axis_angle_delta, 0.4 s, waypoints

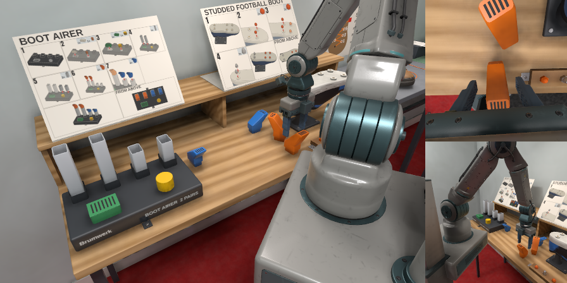R 236 -339 94, -1 0 -100, -47 -88 1, 66. Base. Camera 80 495 603, 41 -72 -56, -88 -46 -5

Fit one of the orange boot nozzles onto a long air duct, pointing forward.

position: 0.0 -0.1 -6.1
base: 0.0 0.0 0.0
